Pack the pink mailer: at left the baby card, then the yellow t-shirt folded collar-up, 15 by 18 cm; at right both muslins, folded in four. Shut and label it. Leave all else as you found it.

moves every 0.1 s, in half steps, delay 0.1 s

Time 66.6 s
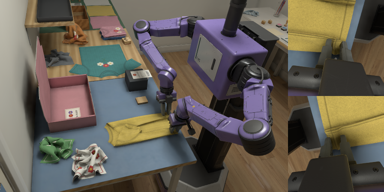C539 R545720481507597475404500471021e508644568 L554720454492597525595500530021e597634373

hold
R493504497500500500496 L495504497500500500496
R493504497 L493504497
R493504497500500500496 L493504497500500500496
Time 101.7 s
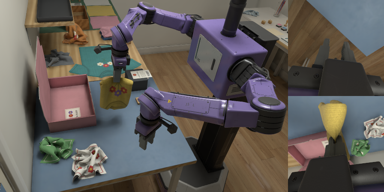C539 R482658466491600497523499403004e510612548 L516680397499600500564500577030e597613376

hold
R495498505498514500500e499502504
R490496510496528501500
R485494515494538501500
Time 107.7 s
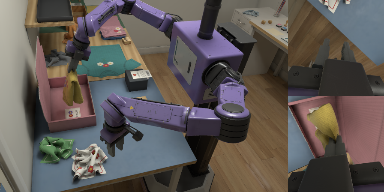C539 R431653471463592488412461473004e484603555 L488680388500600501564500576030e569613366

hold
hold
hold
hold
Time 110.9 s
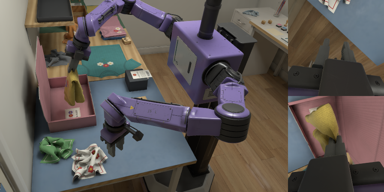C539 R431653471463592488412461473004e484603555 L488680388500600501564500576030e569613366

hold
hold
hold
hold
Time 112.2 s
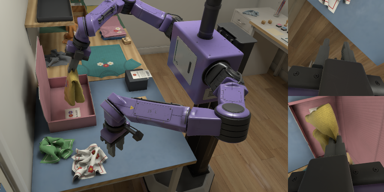C539 R431653471463592488412461473004e484603555 L488680388500600501564500576030e569613366

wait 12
R498502498
R493506497
R485514497
R479520496498500502500
R472526493
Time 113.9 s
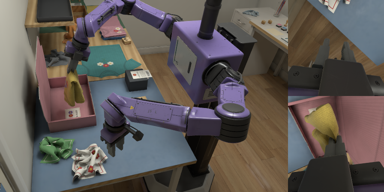C539 R429655471463592489412461473004e483604554 L488680388500600501564500576030e569613366

R467530490
R463534489498500502500
R459536490499500504500
R459538490
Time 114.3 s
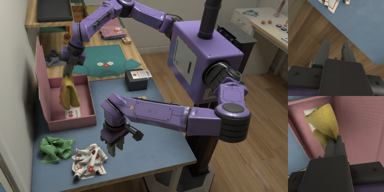C539 R423661469462592488413460473004e482608551 L488680388500600501564500576030e569613366

R459538490499502504500
R461536490499502504500e494532481
R463532489497500507500
R465530491497500507500
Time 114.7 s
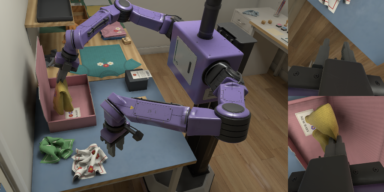C539 R416667467460591488413458473004e480613546 L488680388500600501564500576030e569613366

R463530491497500507500
R463530489498500509500
R461532490496500509500
R463530487496500511500
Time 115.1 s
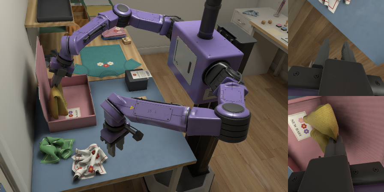C539 R410673466456589486415454474004e480617542 L488680388500600501564500576030e569613366

R465528491496502511500
R474520493
R483512495497500507500
R491506498
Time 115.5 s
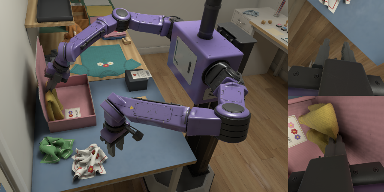C539 R404678464451586485418449475004e480620539 L488680388500600501564500576030e569613366

hold
hold
hold
hold
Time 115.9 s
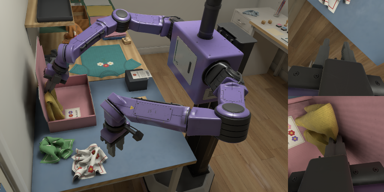C539 R403678464450585484418448475004e480621539 L488680388500600501564500576030e569613366

hold
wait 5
R502502500
R504508501
R509514504
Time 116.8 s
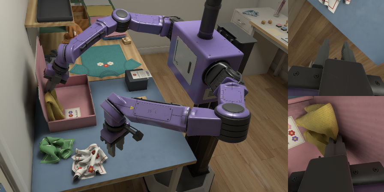C539 R403679464450585484418448475004e480621540 L488680388500600501564500576030e569613366

R513518505
R516516507e498504519
R518512507e497502517
R524510507e499498523
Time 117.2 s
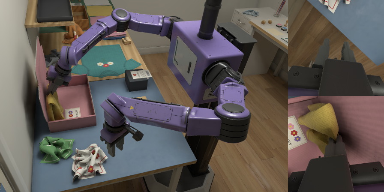C539 R406682465450585484418448475004e479621542 L488680388500600501564500576030e569613366

R526506509500500502500e499492525
R533504512
R535504511498500502500
R539504512499500504500
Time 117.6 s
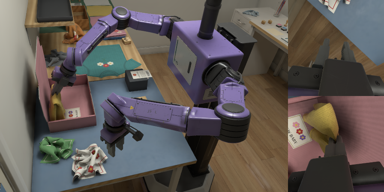C539 R411683466449585484419447475004e479619547 L488680388500600501564500576030e569613366

R539504512499502504500
R539504512499502504500
R537506513499500504500
R535506511497500505500e501496526
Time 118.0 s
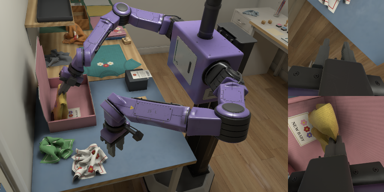C539 R418684469447583484421444476004e480616552 L488680388500600501564500576030e569613366

R535508511497500505500e501498524
R533510512497500507500e500500522
R533510510498500509500
R533512510498500509500
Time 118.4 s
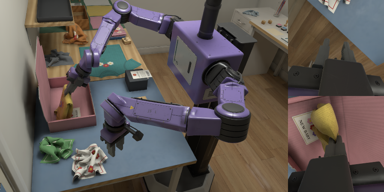C539 R424685471443581482423441476004e480616556 L488680388500600501564500576030e569613366

R533514510498500509500
R531516510497500507500
R531516510497500507500
R531518510497500507500
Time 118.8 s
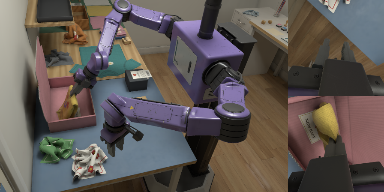C539 R430688472440577481426437477004e480615559 L488680388500600501564500576030e569613366

R531522510499500506500
R531528510499500506500e498516511
R530528508499500506500
R526526507497500507500
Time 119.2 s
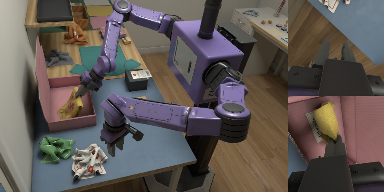C539 R436693474437575480428434478004e480617561 L488680388500600501564500576030e569613366

R518518507
R511512504
hold
hold
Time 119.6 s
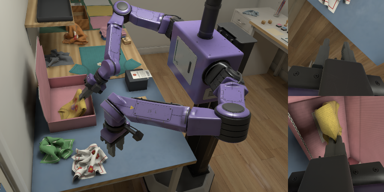C539 R438695475435573480430432478004e480619561 L488680388500600501564500576030e569613366

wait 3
R498504500
R496508499
R491516498
R489520496
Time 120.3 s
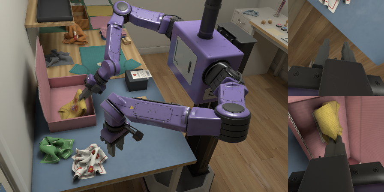C539 R437696474435574480430432478004e480619561 L488680388500600501564500576030e569613366

R487526497
R487528495
R487526497
R489524496
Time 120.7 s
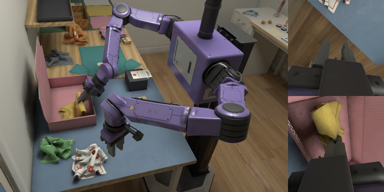C539 R435701474435574480430432478004e479622558 L488680388500600501564500576030e569613366

R494524499502500498500
R496524499503500493500
R496524499503500487500
R498524500505500483500
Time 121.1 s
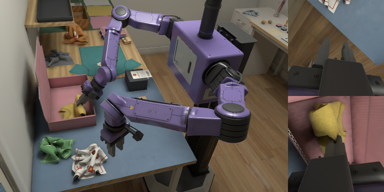C539 R434705473437575481428434478004e479623556 L488680388500600501564500576030e569613366

R500522500505500483500e499510494
R502520502506500480500
R506522501506500480500
R509522502506500478500
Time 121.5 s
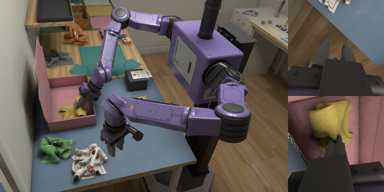C539 R434709473446583483421444476004e479625555 L488680388500600501564500576030e569613366

R513522502507500476500
R511520504507500476500
R511516504506500480500
R509512504505500485500
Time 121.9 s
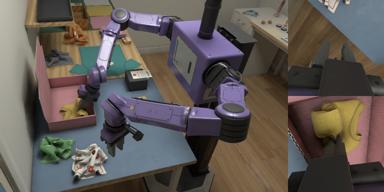C539 R436713474458590487414456473004e478625553 L488680388500600501564500576030e569613366

R507508503
hold
hold
hold
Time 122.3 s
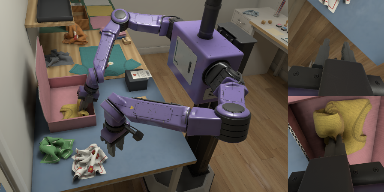C539 R437714474463592488412461473004e478626552 L488680388500600501564500576030e569613366

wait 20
R504496501501500496500
R509490502503500493500
R515482505502500489500
R520476506504500489500
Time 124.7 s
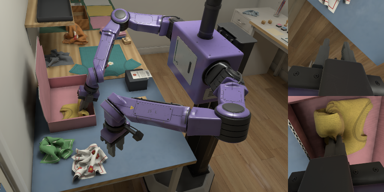C539 R438713474465593489411463472004e478625553 L488680388500600501564500576030e569613366

R520474506504500489500e502488510
R522476506e502488508
R522478508501500494500e501492516
R522478508501500496500
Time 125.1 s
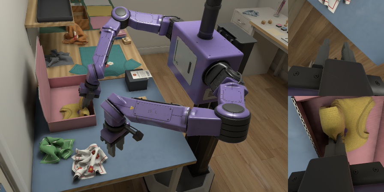C539 R441709475470595491409469472004e479622555 L488680388500600501564500576030e569613366

R520484506
R515488505502500498500
hold
hold
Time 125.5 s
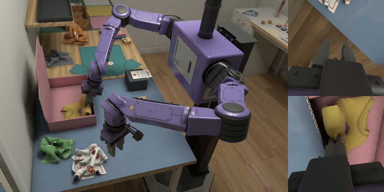C539 R445706477472595491409470472004e479621557 L488680388500600501564500576030e569612366

hold
hold
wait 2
R498498498500500500510
R496498499
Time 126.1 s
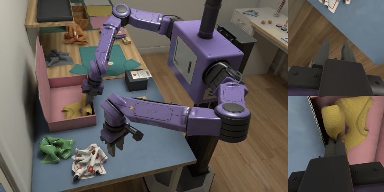C539 R445706477472596491409471472010e479620556 L488680388500600501564500576030e569612366

R493496497
R493498497500500500508
R493498497
R494498499
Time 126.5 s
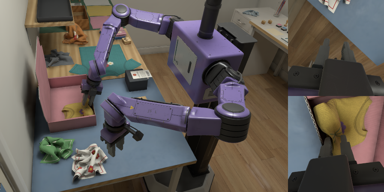C539 R443705476472596491409471472022e479620556 L488680388500600501564500576030e569612366

hold
hold
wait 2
R502488500498504498500
R504476499498508498504
